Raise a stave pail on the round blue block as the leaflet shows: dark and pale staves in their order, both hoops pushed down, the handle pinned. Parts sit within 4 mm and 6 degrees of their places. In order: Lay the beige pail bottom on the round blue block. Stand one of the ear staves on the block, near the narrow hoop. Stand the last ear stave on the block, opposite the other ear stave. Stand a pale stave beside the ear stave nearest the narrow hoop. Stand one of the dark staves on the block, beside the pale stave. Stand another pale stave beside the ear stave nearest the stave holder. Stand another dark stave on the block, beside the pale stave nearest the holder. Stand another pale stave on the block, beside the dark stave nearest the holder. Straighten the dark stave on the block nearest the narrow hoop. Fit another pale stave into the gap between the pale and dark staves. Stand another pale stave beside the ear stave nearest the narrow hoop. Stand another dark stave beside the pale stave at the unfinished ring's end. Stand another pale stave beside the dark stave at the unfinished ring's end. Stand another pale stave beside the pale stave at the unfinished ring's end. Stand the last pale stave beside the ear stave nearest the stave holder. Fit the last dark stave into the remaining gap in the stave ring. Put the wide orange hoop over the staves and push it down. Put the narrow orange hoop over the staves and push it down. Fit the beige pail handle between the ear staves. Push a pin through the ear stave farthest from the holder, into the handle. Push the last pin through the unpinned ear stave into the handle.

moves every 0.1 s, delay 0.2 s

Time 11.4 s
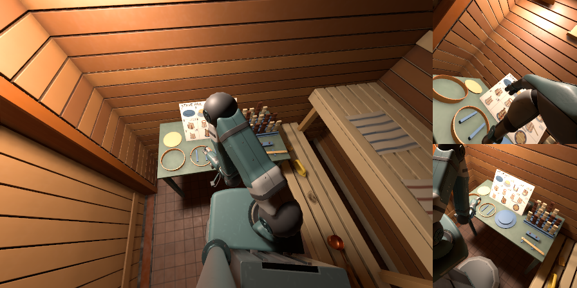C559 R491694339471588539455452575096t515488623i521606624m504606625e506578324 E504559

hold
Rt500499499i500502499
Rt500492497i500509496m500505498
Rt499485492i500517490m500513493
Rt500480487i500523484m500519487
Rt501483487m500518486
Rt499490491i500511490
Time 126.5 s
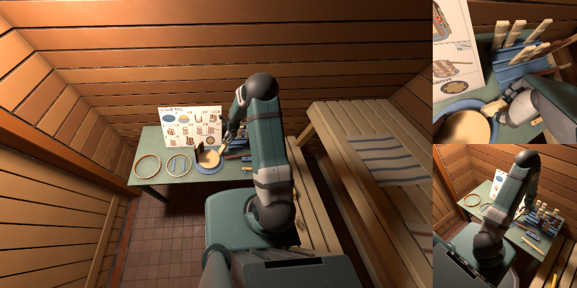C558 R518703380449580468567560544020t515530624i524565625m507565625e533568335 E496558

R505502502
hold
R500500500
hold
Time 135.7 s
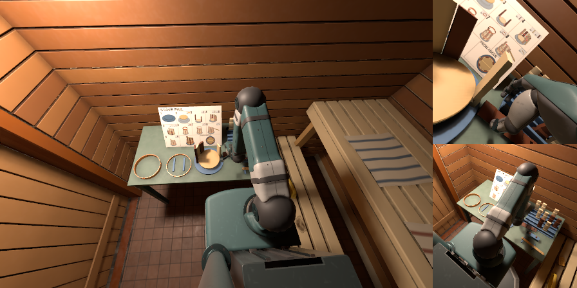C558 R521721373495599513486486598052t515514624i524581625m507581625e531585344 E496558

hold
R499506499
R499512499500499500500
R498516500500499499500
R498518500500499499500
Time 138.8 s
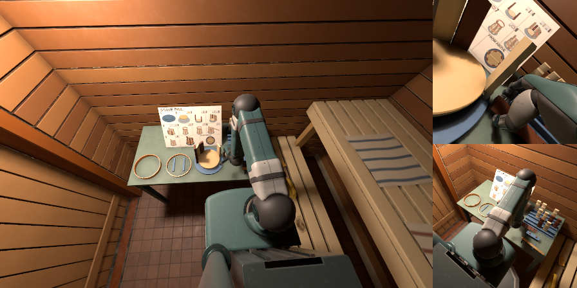C558 R521730372496599512484488598032t515523624i523570625m507570625e529594346 E496558

R513500499494502498500
R516500500496502498500
R519500501497503498500
R521500502498503498500
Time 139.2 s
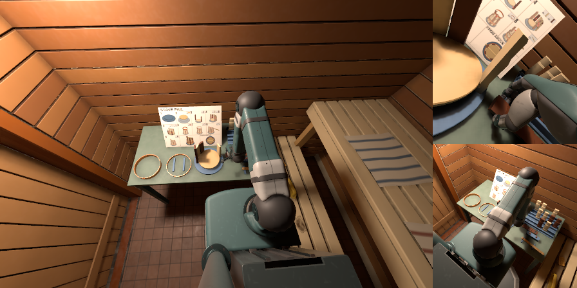C558 R525730371499600503486497599032t515523624i523570625m507570625e532590346 E496558

R522500502499503498500
R521500501499503497500
R521501500499502497500
R521501501499502497500
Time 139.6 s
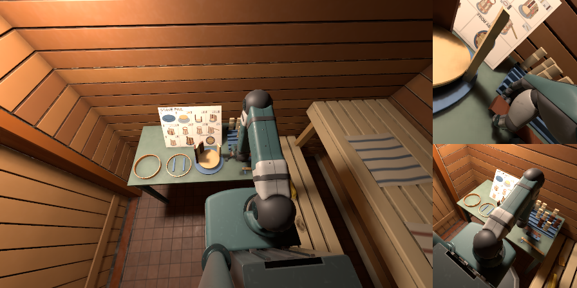C558 R534730371502600500491500600032t515523624i523570625m507570625e538589346 E496558

R520501501499502498500
R514503501499502498500
R507505500t500509498i500496499m499495498
R503504500t500503500i500499500m500499500
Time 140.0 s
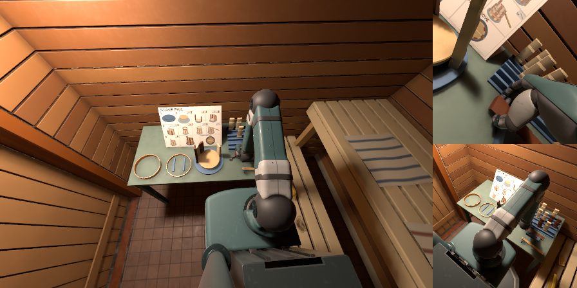C558 R542731372505600499494502600032t515523624i523570625m507570625e545589346 E496558

Rt500499500i500501500m500502500
R501501501t500498500i500504500m500504500
Rt500496500i500506500m500506500
Rt500494500i500507500m500510500
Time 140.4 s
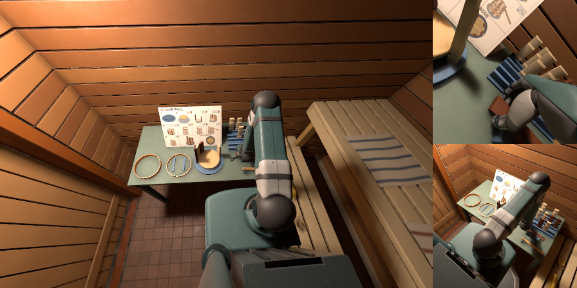C558 R544732371506600499494502600035t515520624i523570626m507570625e546590347 E496558

Rt500494500m499511500
Rt500498500m499512500
Rm499512501
Rm499513501
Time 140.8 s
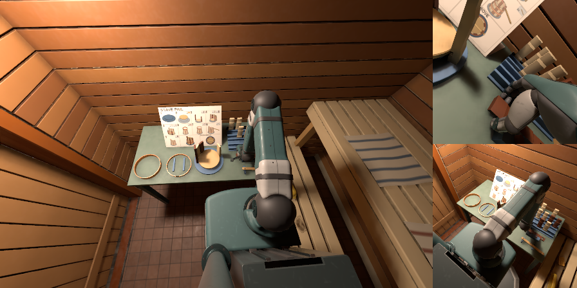C558 R544732371506600499494502600045t515515624i523577626m507572624e546591347 E496558

R500499504t500501500m499513501
R500492504m499514501
R500485503
R501478500m500512501
R504473498
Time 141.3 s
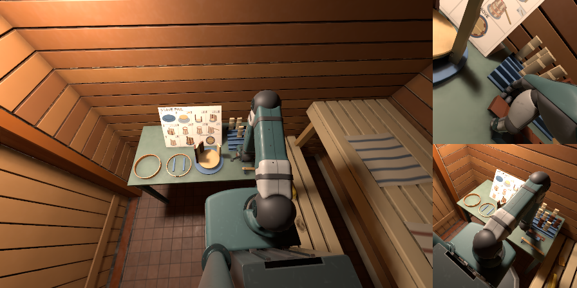C558 R544731371506600499494502600046t515515624i523578625m506576625e546589347 E496558

R512475494500501498500m501496500
R523480493501501496500m501491500
R535486493502500494500
R543492492501501492500m500495500
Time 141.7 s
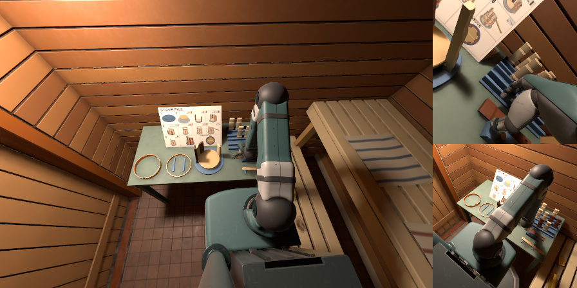C558 R546720369507600499495501600052t515516624i523578625m506587626e548579342 E496558

R546494492501501491500
R547495492501501490500
R546495492500501491500
R543495493500501491500
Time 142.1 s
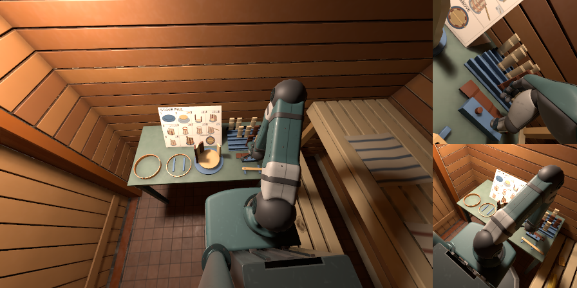C558 R566715366520598501496499600047t515516624i523578625m507578626e563575338 E496558

R534496494500500493500
R522497496500500495500
R511498498
R504500499
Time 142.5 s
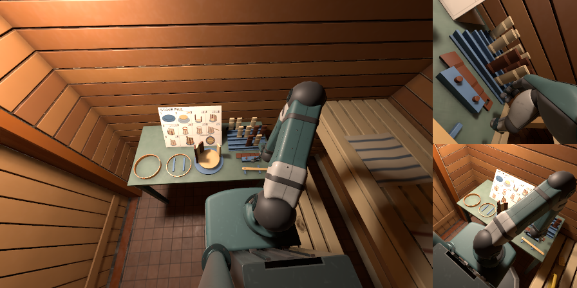C558 R581713364530595501497500600047t515516624i523578625m507578626e570574336 E496558

hold
hold
hold
Rt500497501i500504501m499495498
